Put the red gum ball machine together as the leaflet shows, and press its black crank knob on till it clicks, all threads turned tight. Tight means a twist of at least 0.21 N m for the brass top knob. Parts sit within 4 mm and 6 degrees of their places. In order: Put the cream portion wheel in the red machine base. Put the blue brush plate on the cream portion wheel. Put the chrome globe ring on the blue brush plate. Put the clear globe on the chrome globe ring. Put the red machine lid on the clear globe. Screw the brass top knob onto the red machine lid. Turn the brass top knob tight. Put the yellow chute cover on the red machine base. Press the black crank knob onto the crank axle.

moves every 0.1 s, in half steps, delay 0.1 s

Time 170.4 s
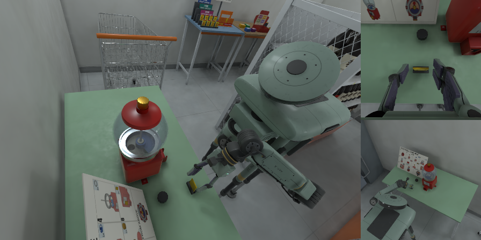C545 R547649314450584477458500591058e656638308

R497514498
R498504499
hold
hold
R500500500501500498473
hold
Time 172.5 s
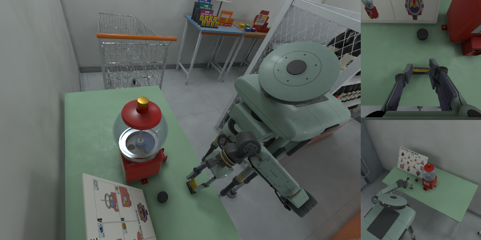C545 R546648314451584477458500591039e650645302

R477458518502492494500
R456470539505488489500
R442484558507486485500e416408494
R434490577506488487500e392422488
R436492582e385452483
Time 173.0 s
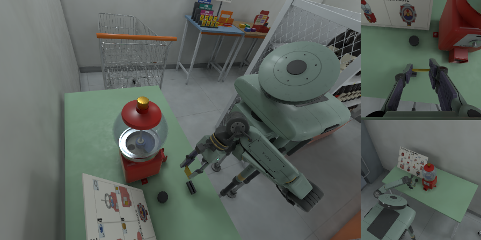C545 R536640323461589476450501586039e637625302

R436492582501502503500e381482479
R433494578497508508500e393488486
R435498568495512511500e418484498
R442502553494512513500
R458508532495510511500
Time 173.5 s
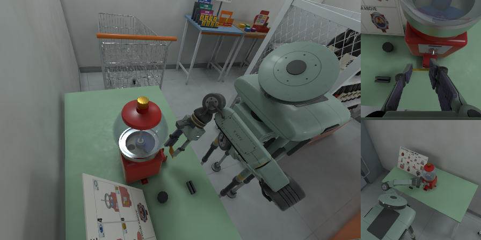C545 R519638343457587476453501588039e609617299

R472514518496508510500
hold
hold
R500500500
R500500500
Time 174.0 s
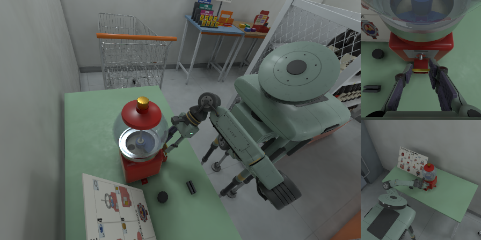C545 R514640346451584477457500590039e605616299

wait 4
R500504500502502501500
R501508498
R501508498504502500500
R501508498503502499500
R500510500
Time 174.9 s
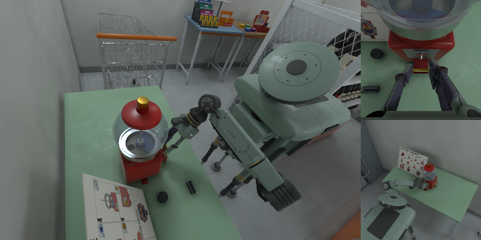C545 R515641346451584478458499591039e605617298

R502512501
R502510501
R500510500
R498510499
R500510500
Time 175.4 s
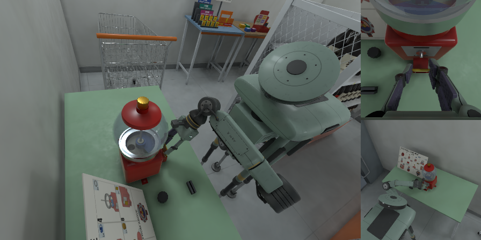C545 R515644346451585479459498591039e606619297

R500510500
R500510500
R500512500
R500510500
R500510500
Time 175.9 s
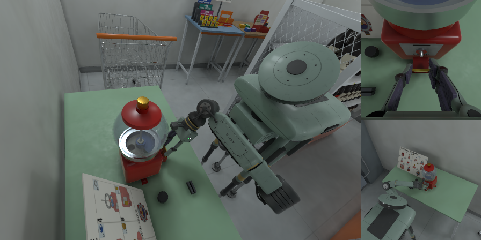C545 R515647346451584479459498591039e606620297

R500510500
R500512500
R500512500
R500510500
R500508500
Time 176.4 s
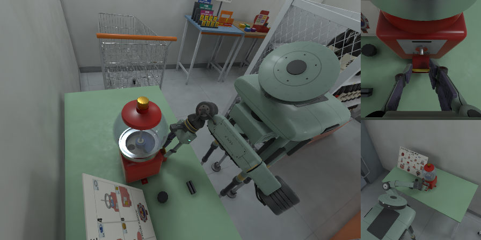C545 R515649346451585479459499591039e606621297

hold
hold
R500502500500500500517
hold
hold
